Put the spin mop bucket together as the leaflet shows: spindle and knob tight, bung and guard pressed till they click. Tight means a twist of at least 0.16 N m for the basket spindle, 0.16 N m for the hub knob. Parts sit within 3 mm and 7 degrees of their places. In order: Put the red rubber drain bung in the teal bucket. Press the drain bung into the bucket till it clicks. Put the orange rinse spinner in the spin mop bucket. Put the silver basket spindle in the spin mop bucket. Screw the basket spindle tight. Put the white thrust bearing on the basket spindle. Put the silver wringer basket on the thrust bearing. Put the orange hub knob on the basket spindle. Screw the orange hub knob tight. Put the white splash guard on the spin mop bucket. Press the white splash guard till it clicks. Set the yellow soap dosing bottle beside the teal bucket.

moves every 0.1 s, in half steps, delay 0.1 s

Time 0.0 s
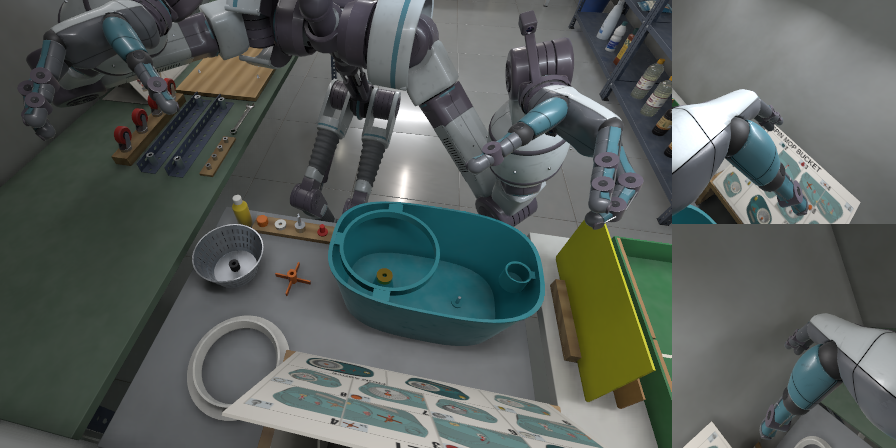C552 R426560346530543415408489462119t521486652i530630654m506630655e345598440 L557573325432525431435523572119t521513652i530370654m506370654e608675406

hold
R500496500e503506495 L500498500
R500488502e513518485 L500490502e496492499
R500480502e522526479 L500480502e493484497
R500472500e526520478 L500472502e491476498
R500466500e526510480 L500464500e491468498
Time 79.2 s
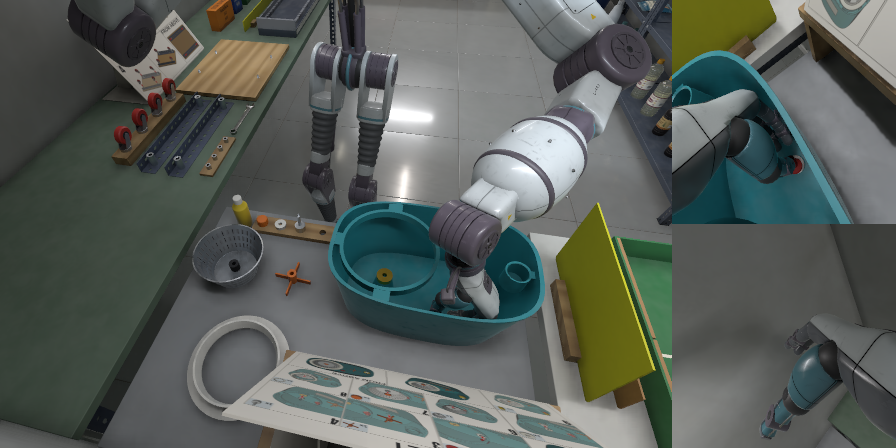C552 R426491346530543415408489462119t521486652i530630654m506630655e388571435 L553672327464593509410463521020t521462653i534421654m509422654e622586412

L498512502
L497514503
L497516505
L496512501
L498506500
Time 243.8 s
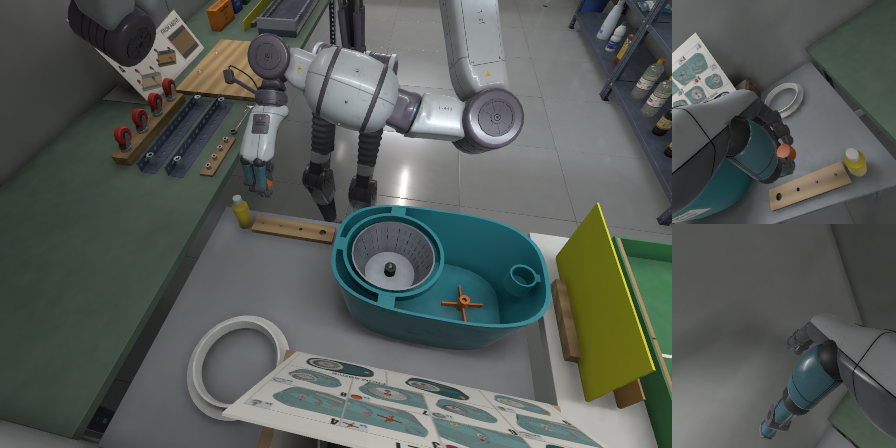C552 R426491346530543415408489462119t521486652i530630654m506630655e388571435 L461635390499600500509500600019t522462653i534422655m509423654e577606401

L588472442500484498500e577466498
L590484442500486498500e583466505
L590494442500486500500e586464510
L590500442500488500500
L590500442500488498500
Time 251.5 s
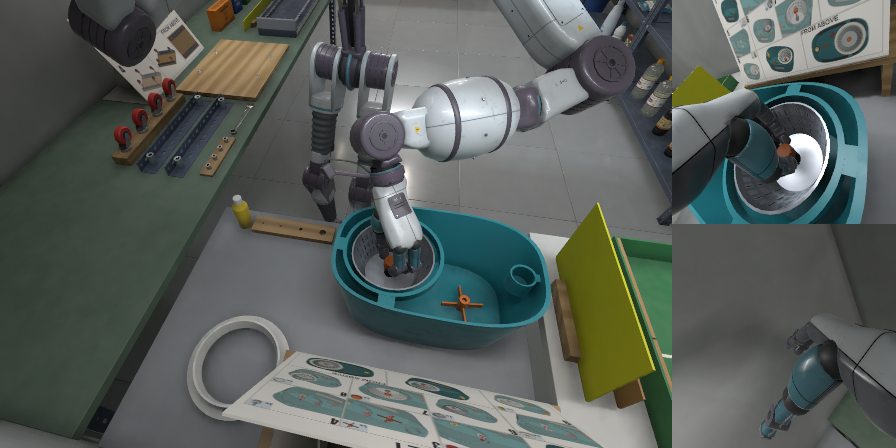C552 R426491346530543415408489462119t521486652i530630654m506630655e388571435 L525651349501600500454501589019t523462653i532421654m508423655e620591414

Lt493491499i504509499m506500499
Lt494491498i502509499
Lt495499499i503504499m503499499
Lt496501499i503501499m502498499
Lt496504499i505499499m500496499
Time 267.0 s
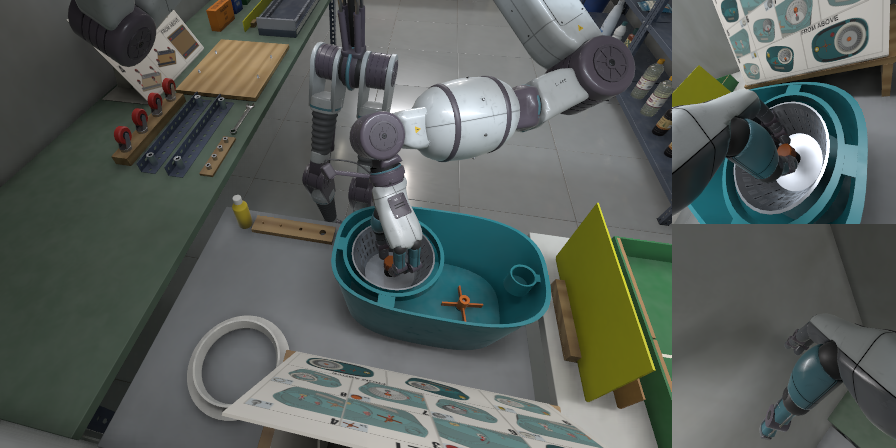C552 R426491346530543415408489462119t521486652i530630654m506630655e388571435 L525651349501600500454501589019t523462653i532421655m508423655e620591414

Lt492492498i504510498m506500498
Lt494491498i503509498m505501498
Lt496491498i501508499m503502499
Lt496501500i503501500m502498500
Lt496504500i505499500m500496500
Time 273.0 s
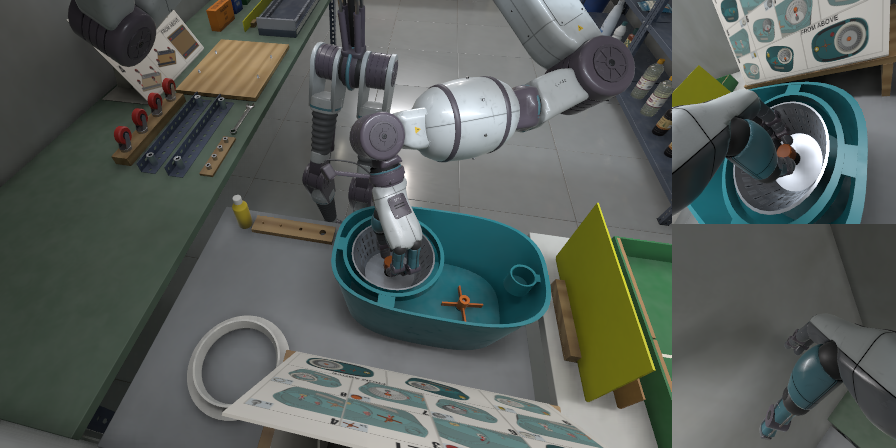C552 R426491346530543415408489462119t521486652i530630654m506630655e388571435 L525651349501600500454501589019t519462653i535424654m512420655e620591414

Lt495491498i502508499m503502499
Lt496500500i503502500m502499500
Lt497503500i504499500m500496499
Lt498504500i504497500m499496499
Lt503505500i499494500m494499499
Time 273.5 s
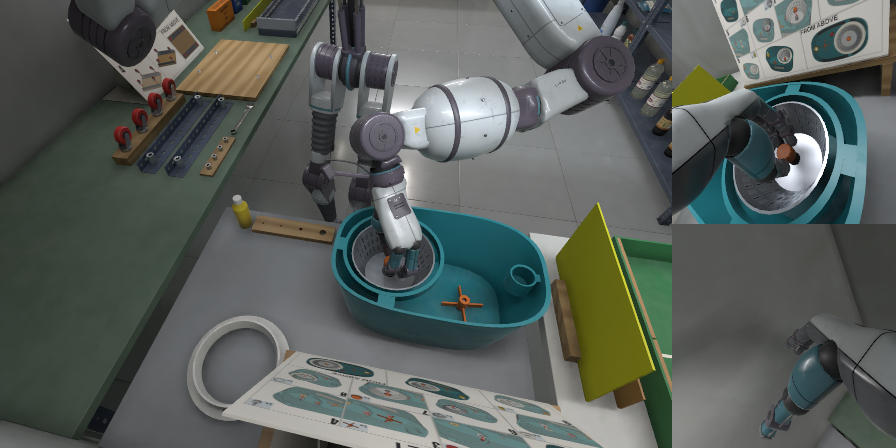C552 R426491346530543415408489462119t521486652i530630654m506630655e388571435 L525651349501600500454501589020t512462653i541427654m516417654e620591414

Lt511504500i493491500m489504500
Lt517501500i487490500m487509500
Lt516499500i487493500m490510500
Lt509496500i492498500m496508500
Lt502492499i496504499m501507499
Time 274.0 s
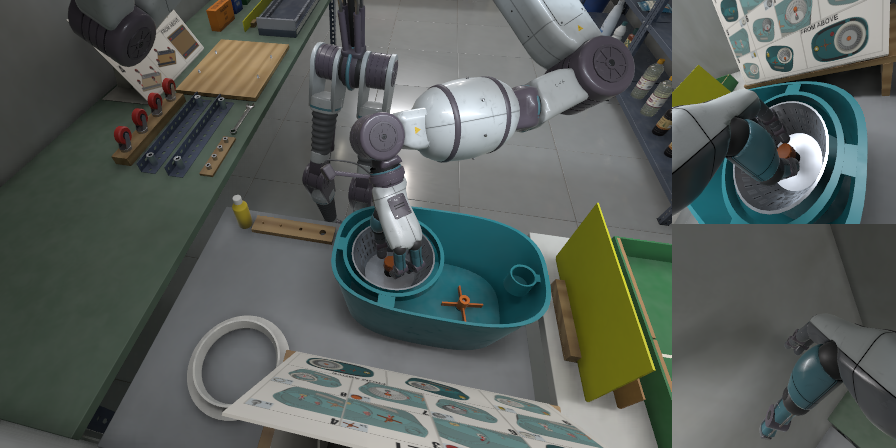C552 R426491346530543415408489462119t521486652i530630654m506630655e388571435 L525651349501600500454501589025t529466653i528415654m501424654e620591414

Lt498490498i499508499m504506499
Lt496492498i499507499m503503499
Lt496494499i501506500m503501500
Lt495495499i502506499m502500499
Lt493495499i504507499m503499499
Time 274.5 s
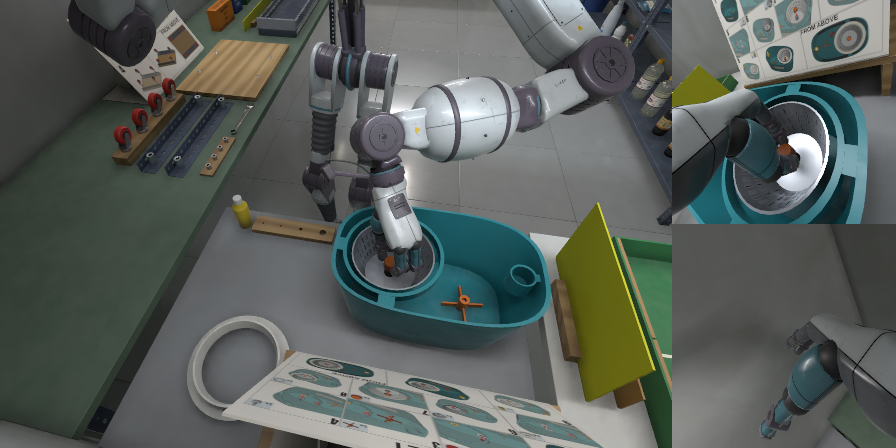C552 R426491346530543415408489462119t521486652i530630654m506630655e388571435 L525651349501600500454501589017t529461653i527419655m505427655e620591414

Lt492494499i505508499m505499499
Lt491493498i506509499m506499499
Lt492492498i505509499m506499499
Lt493491498i504509498m506500498
Lt494491498i502508498
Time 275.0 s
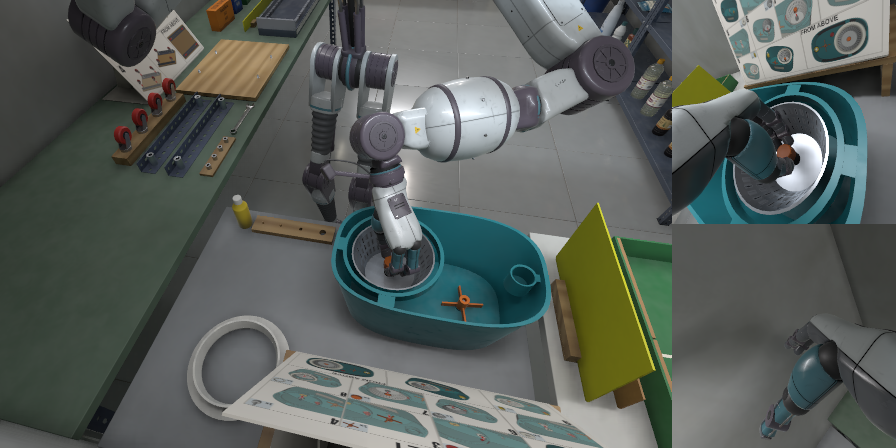C552 R426491346530543415408489462119t521486652i530630654m506630655e388571435 L525651349501600500454501589019t519462653i536424655m512421655e620591414

Lt495499500i503503500m502499500
Lt496502500i504500500m501497500
Lt497504500i504498500m500496500
Lt501504500i501496500m497498500
Lt508504500i495492500m491502500
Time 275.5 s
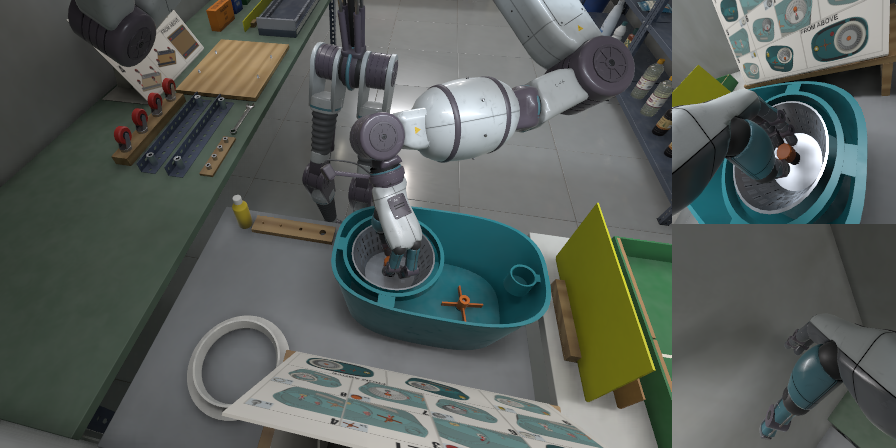C552 R426491346530543415408489462119t521486652i530630654m506630655e388571435 L525651349501600500454501589023t512464653i542425654m515415655e620591414

Lt515502500i489490500m487507500
Lt517500500i487491500m488510500
Lt511497500i490496500m493509500
Lt504494499i494502499m499507499
Lt499491498i498507499m503506498
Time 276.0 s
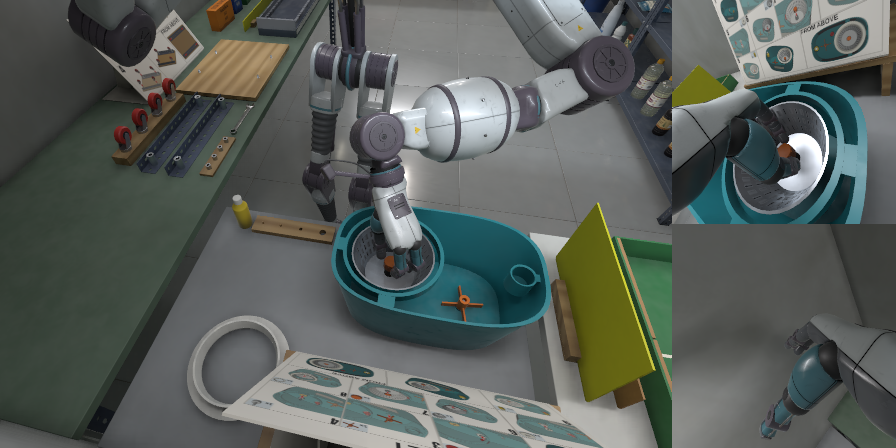C552 R426491346530543415408489462119t521486652i530630654m506630655e388571435 L525651349501600500454501589022t530463653i526416654m500427655e620591414

Lt498491498i499508499m504505498
Lt497494499i500506499m503502499
Lt496494499i502506499m502501500
Lt494494499i504506499m503499500
Lt493494498i505507499m504498499
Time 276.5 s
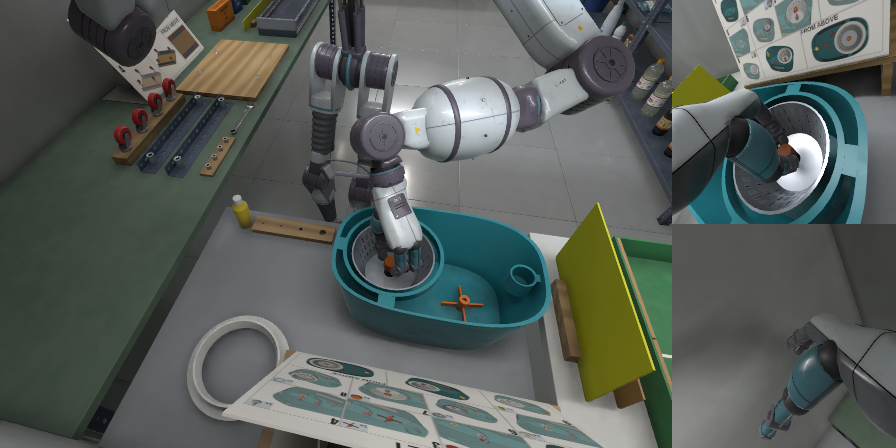C552 R426491346530543415408489462119t521486652i530630654m506630655e388571435 L525651349501600500454501589017t528461653i527419654m504428654e620591414

Lt492493498i505508499m506498499
Lt492493498i505509499m506499499
Lt492492499i504509499m506500499
Lt493491499i503509499m505501499
Li501508499
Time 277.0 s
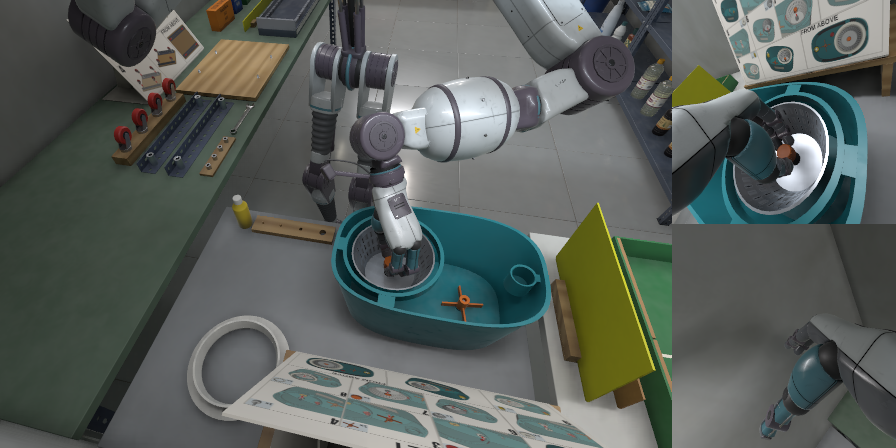C552 R426491346530543415408489462119t521486652i530630654m506630655e388571435 L525651349501600500454501589018t516461654i537426655m514420655e620591414

Lt496500500i503502500m502498500
Lt497504499i505499499m500496499
Lt499504499i504497499m498496499
L500502500t505505500i498493500m493500500
Lt512503500i491490500m488505500
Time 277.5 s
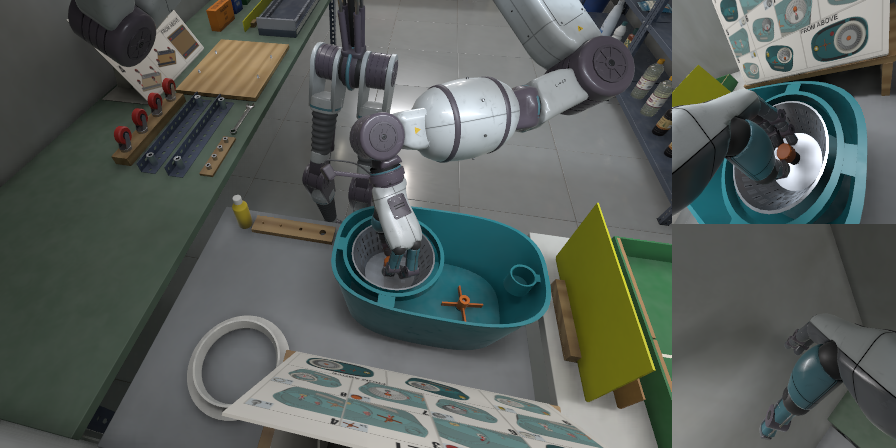C552 R426491346530543415408489462119t521486652i530630654m506630655e388571435 L525651349501600500454501589024t513465653i541424654m513415654e620591414

Lt517501500i487491500m487510500
L500500500t514498500i488494500m491510500
Lt507495499i493500500m497508499
Lt501492499i497505500m502506499
Lt498490499i499508500m504505499
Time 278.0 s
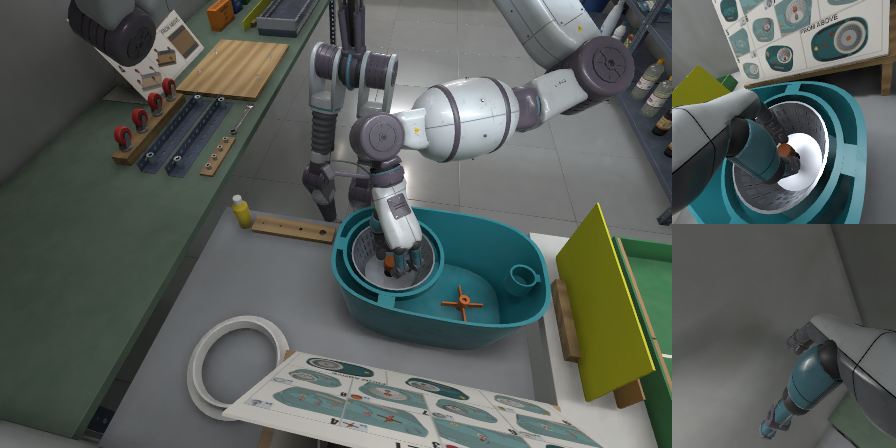C552 R426491346530543415408489462119t521486652i530630654m506630655e388571435 L525651349501600500454501589019t530462653i526417654m501428654e620591414

Lt496493499i500507499
Li501506499m503501500
Lt495495498i502506498m503500499
Lt493495499i504507499m504499499
Lt492494499i505508499m505498499
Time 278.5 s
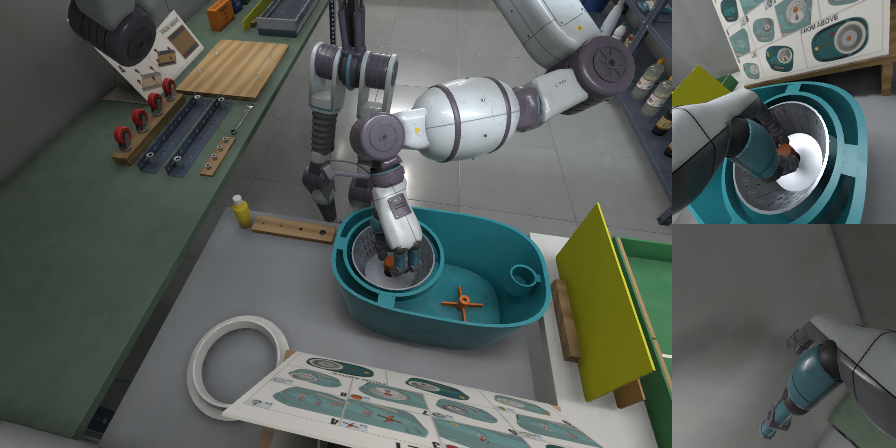C552 R426491346530543415408489462119t521486652i530630654m506630655e388571435 L525651349501600500454501589018t527461653i528420654m506426655e620591414

Lt491493499i506509499m506498499
Lt491492498i505509498m506499498
Lt493491498i503509498m505501498
Lt495491498i501508499m503502499
Lt496499500i502503500m502499500
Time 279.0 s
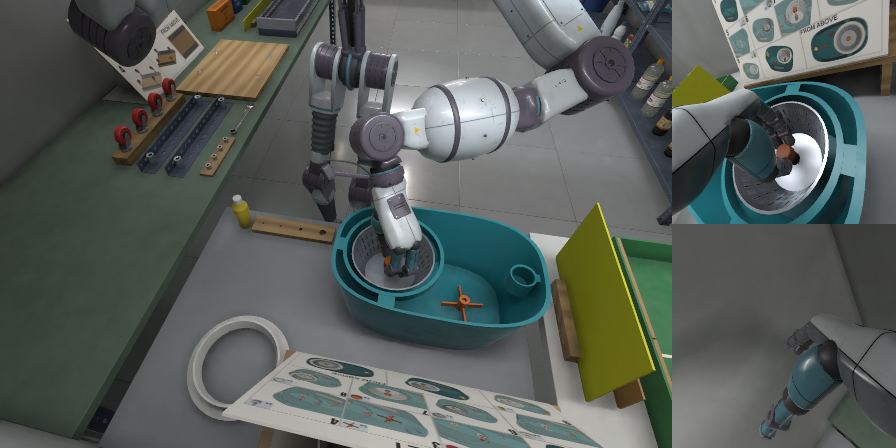C552 R426491346530543415408489462119t521486652i530630654m506630655e388571435 L525651349501600500454501589018t515461653i538427654m515419655e620591414

Lt496503500i504500500m500497500
Lt497504500i505498500m499496500
Lt502504500i501495500m496499500
Lt510504500i494492500m491503500
Lt516502500i488490500m487508500
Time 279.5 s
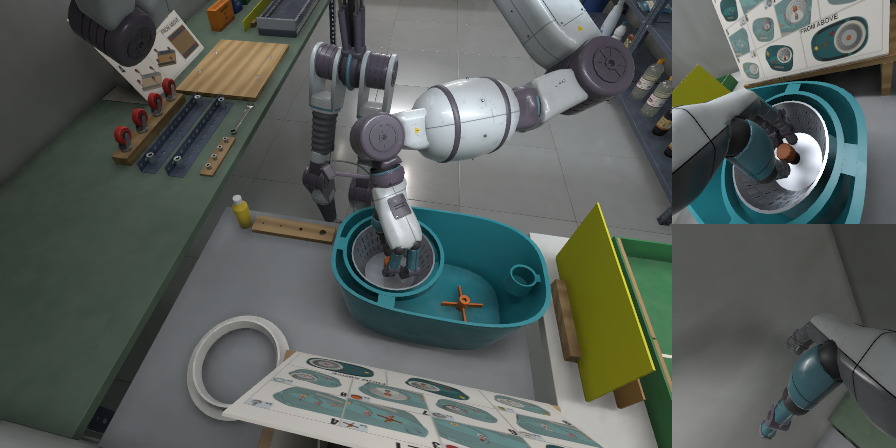C552 R426491346530543415408489462119t521486652i530630654m506630655e388571435 L525652349501600500454501589025t513465653i541424654m513415655e620591414

Lt516500500i487492500m489510500
Lt510497499i491497499m494509499
Lt503493499i495503499m500507499
Lt499490498i498507499m503506498
Lt496491499i499508499m504504499
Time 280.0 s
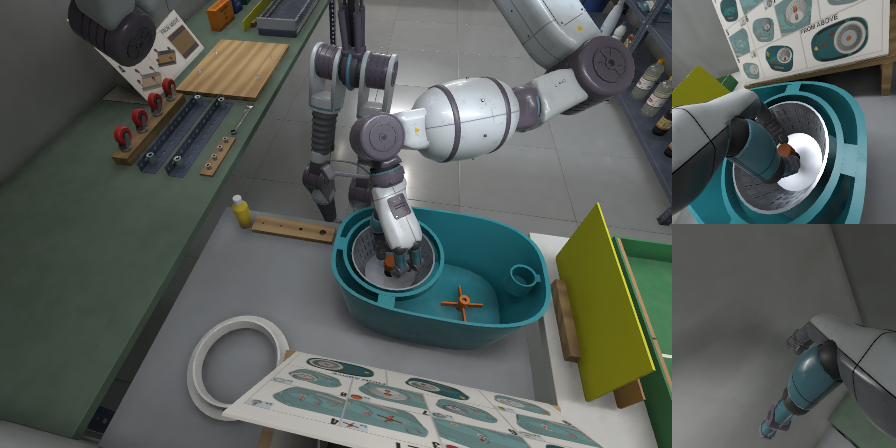C552 R426491346530543415408489462119t521486652i530630654m506630655e388571435 L525651349501600500454501589017t530461653i526418654m502429654e620591414

Lt496494499i500506499m503502499
Lt495495499i502506499m503500499
Lt494495498i504506499m503499499
Lt492494498i505507499m504499499
Lt492494498i506508499m505499499
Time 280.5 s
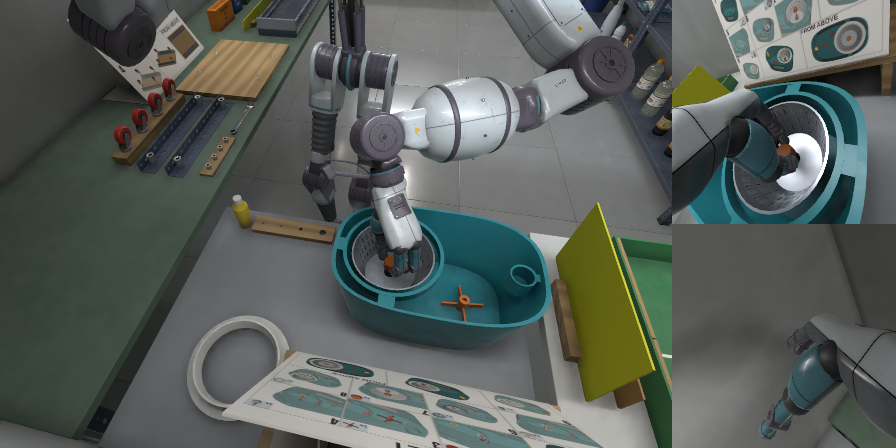C552 R426491346530543415408489462119t521486652i530630654m506630655e388571435 L525651349501600500454501589018t526461653i529420654m506426654e620591414

Lt491493499i505509499m506499499
Lt492492499i504510499m506500499
Lt494491499i503509499m505501499
Lt495498500i503504500m503499500
Lt496501500i504500500m501498499
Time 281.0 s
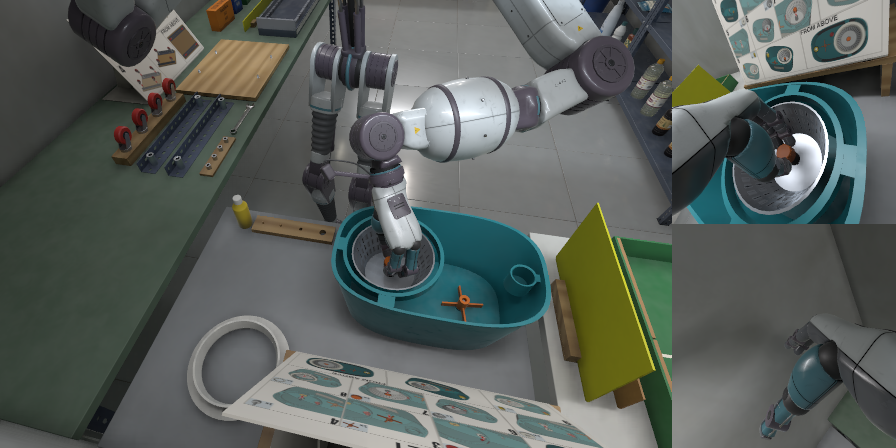C552 R426491346530543415408489462119t521486652i530630654m506630655e388571435 L525651349501600500454501589017t514461654i539428654m516419655e620591414

Lt497504500i504498500m500496499
Lt500504499i502496499m498497499
Lt507505500i497493500m492501500
Lt514503500i490490500m488506500
L500500500t517500500i486491500m487510500
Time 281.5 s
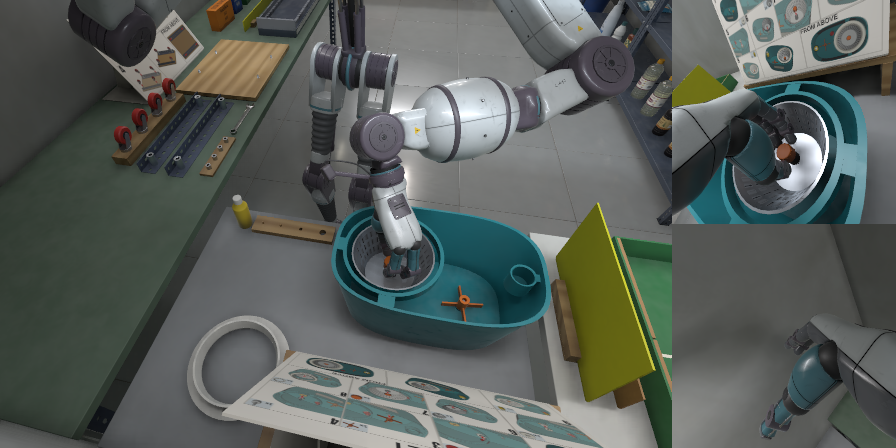C552 R426491346530543415408489462119t521486652i530630654m506630655e388571435 L525651349501600500454501589027t519466653i538420654m508417654e620591414

Lt513497500i489495500m493509500
Lt506495499i494501500m498508500
Lt500491499i497506500m502506499
Lt498490498i499508499m504506498
Lt496493499i500507499m503502499
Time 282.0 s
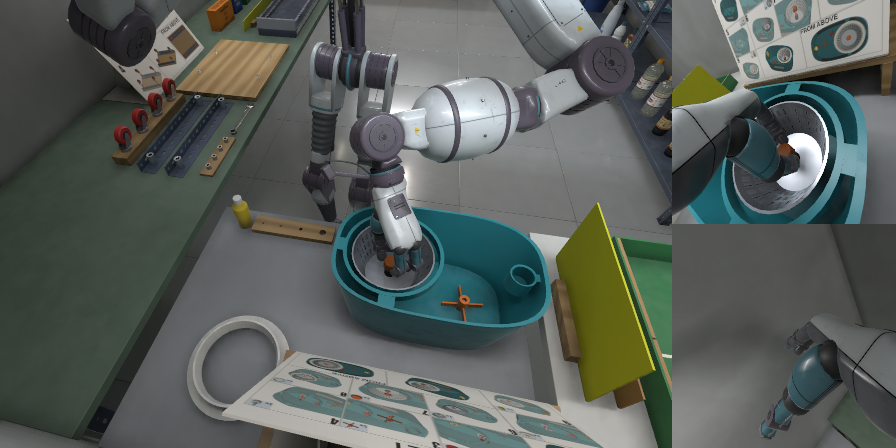C552 R426491346530543415408489462119t521486652i530630654m506630655e388571435 L525651349501600500454501589016t530460653i525418654m502429654e620591414

Lt496495499i502506499m503501500
Lt494495499i503506499m503500500
Lt493495498i505507499m504499499
Lt491494498i505508498m505498498
Lt491493498i505509498m506499498
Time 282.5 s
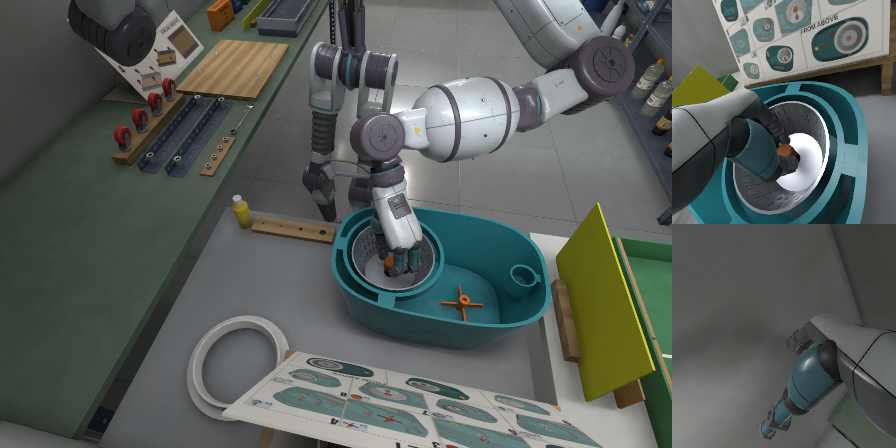C552 R426491346530543415408489462119t521486652i530630654m506630655e388571435 L525651349501600500454501589019t526462653i530420655m507425655e620591414

Lt491492498i504510498m506500498
Lt493491499i503509499m505501499
Li502508499
Lt496500500i503502500m502499500
Lt496503500i505499500m500496500
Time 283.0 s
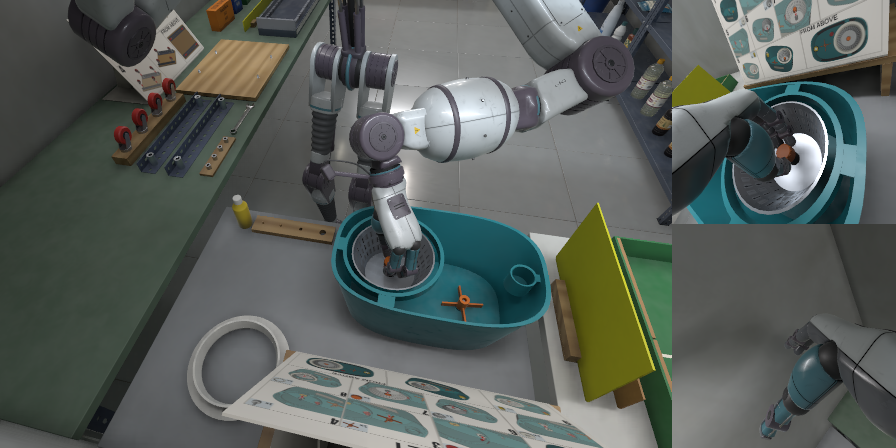C552 R426491346530543415408489462119t521486652i530630654m506630655e388571435 L525651349501600500454501589017t514460654i539427654m516418655e620591414

Lt497504500i504498500
Lt503505500i499495500m494499500
Lt511504500i492491500m489504500
Lt517502500i487490500m486509500
Lt516499500i487492500m490510500
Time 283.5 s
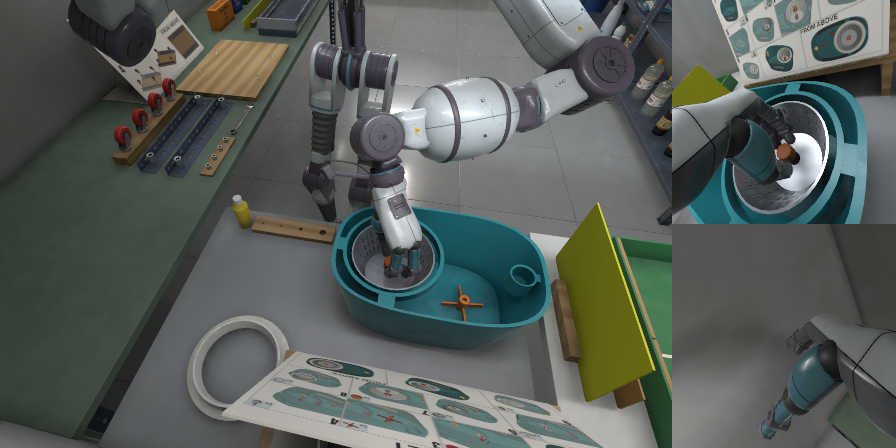C552 R426491346530543415408489462119t521486652i530630654m506630655e388571435 L525652349501600500454501589027t519466654i537420654m507418655e620591414

Lt509496499i492499500m496508499
Lt502492499i496504500m501507499
Lt498490498i499508499m504506498
Lt496492499i500507499m504504499
Li501506499m503501500
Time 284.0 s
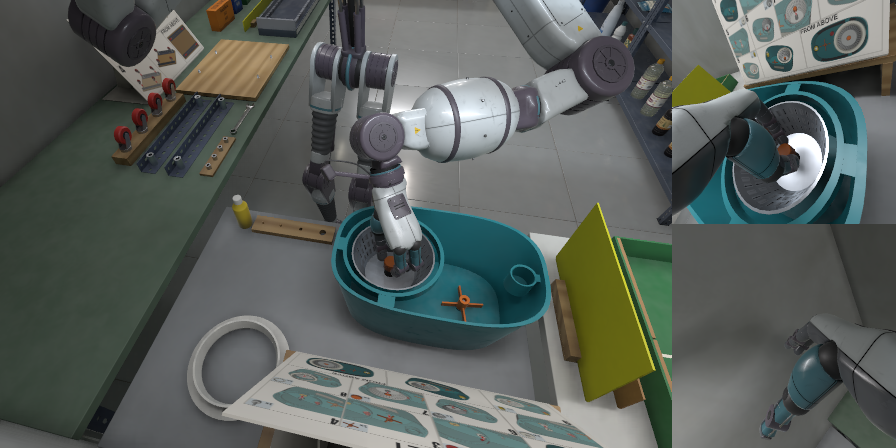C552 R426491346530543415408489462119t521486652i530630654m506630655e388571435 L525652349501600500454501589016t529460653i526419654m503429654e620591414

Lt495495499i502506499m503500500
Lt494494498i504507499m503499499
Lt492494498i505508498m504498498
Lt491493498i505509498m505499498
Lt491492499i505509499m506499499
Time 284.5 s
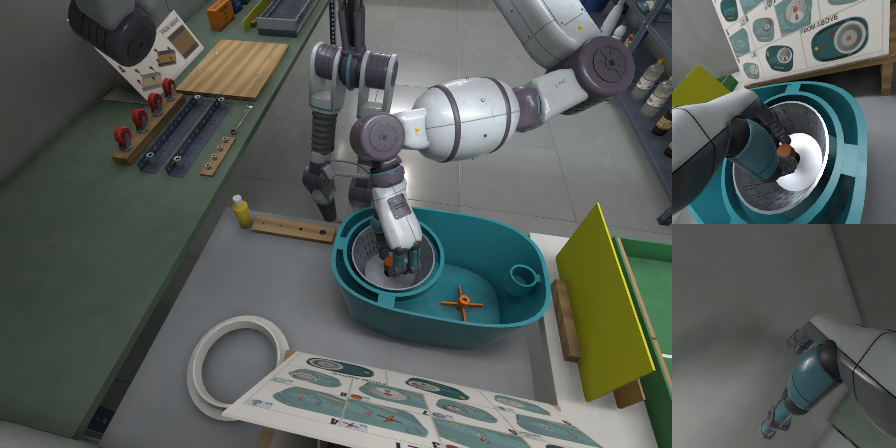C552 R426491346530543415408489462119t521486652i530630654m506630655e388571435 L525651349501600500454501589019t524461653i531421654m508424654e620591414

Lt493492498i504510499m506501499
Lt494491498m504501499
Lt495499500i502503500m503499500
Lt496502500i504500500m501497500
Lt497504500i505499500m500496500
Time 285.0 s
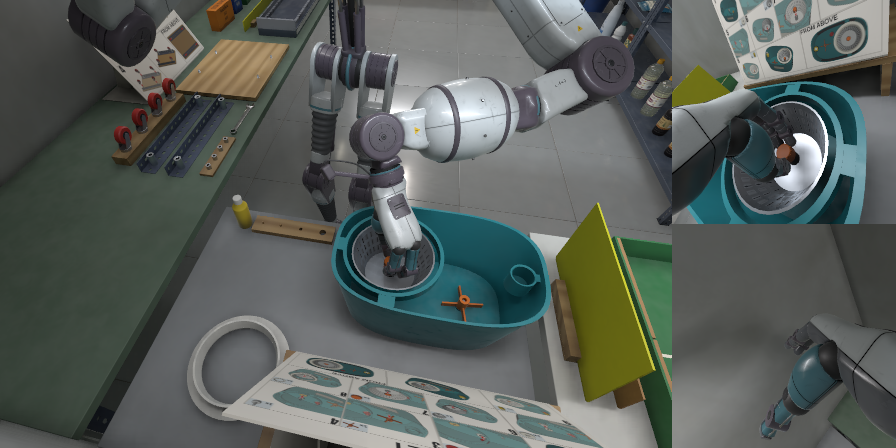C552 R426491346530543415408489462119t521486652i530630654m506630655e388571435 L525651349501600500454501589018t513461654i539427655m516418655e620591414

Lt501504499i502496499m497498499
Lt508504500i495492500m491502500
Lt515502500i489490500m487507500
Lt517500500i486491500m488510500
Lt512497499i490497499m494509499
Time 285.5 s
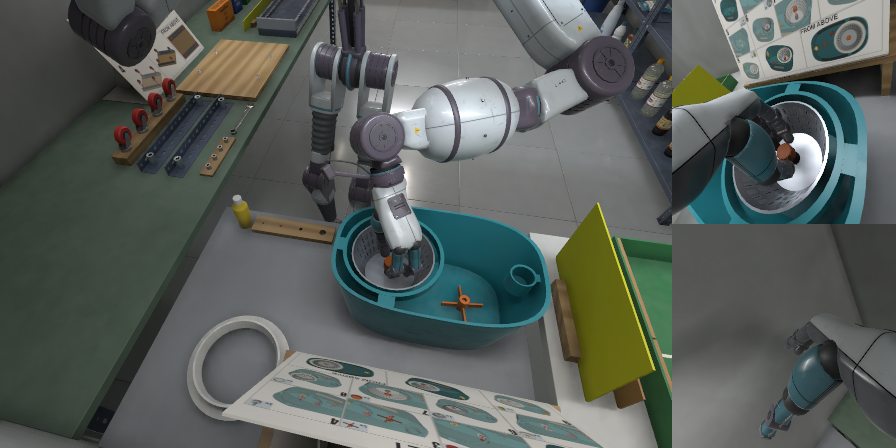C552 R426491346530543415408489462119t521486652i530630654m506630655e388571435 L525652349501600500454501589027t525466653i532416654m502422655e620591414

Lt505494499i494502499m499507499
Lt499491499i498507499m503506499
Lt498490499i499507500m504505499
Lt496494500i500506500m503502500
Lt496495499i501506499
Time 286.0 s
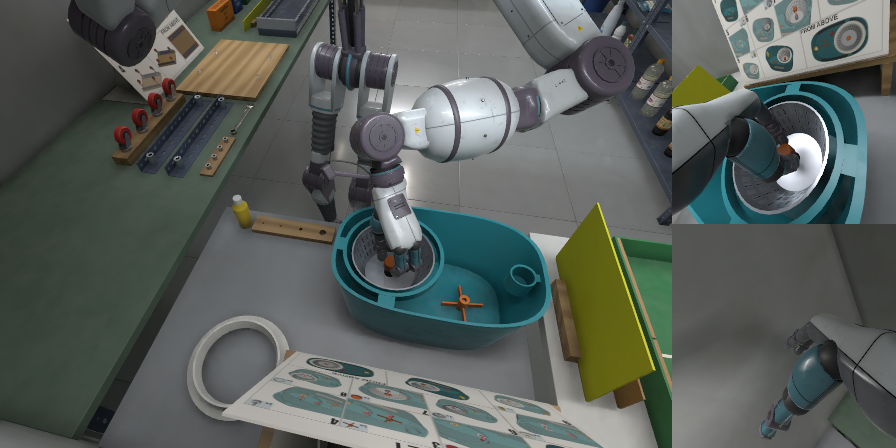C552 R426491346530543415408489462119t521486652i530630654m506630655e388571435 L525651349501600500454501589016t530460653i525419654m504429654e620591414

Lt495495499i502506499m502501499
Lt495495498i503506499m502500499
Lt494495498i503506499m503500499
Li503506499m503500499
Lt495494499i502506499
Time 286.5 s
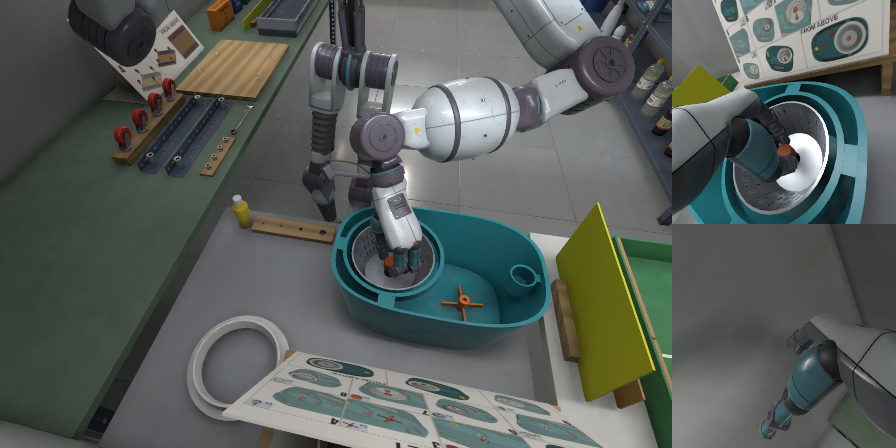C552 R426491346530543415408489462119t521486652i530630654m506630655e388571435 L525651349501600500454501589019t525461653i530420655m507425655e620591414

Lt495493499i502506499m502501499
Lt496493498
Lt498502499i502500499m500498499
Lt499505499i503497499m497497499
Lt500505500i502496500
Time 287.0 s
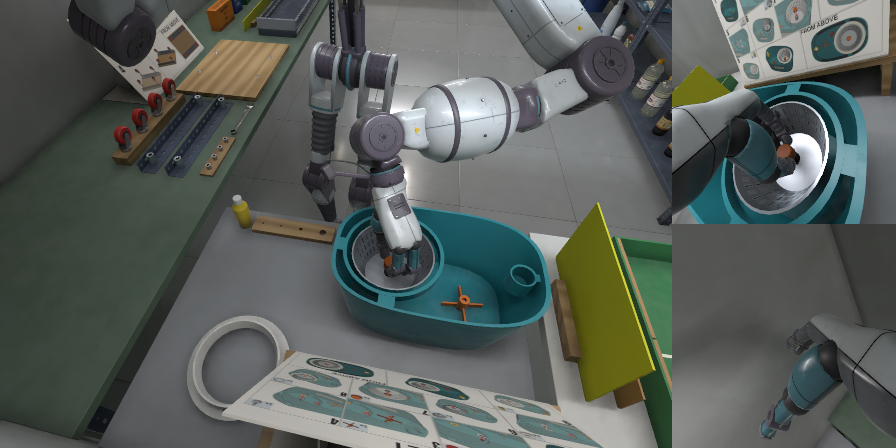C552 R426491346530543415408489462119t521486652i530630654m506630655e388571435 L525652349501600500454501589022t522464653i534421654m508421654e620591414

Lt503503500i499496500m496500500
L500500500t507501500i495496500m495503500
Lt508499500i493497500m495506500
Lt507497500i494499500
Lt503495500i496502500m499505500
